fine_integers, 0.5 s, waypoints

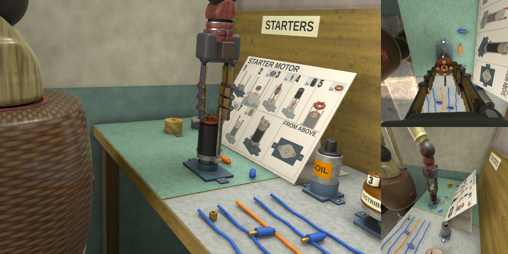R 486 -29 158, -1 -1 -100, 100 0 -1, 45. Camera 61 -741 347, 44 86 -27, 90 -44 6
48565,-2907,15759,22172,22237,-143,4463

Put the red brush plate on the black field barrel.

48387,-2818,13959,22262,22229,-97,3518
